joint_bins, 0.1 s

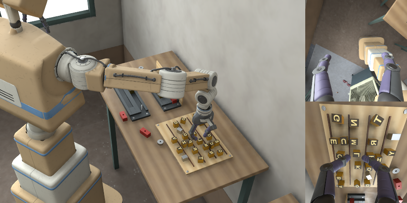R joints 92 72 -121 69 -62 11 -55, 314 -608 45, 0 1 -100, -82 58 0, 28, tips 0 -22 146, 0 22 147. L joints 137 40 -123 117 -74 29 -109, 346 298 276, 0 0 -100, 0 -100 0, 126, tips 0 75 146, 0 -74 147. Torso joints 543. Base. Camera -711 -996 1239, 63 38 -68, 52 -85 0

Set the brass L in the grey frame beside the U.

128 128 128 128 128 128 128 56 128 128 128 128 128 128 128 128 128 128 128 128 128 255 128 128 128 128 128 128 128 128 128 128
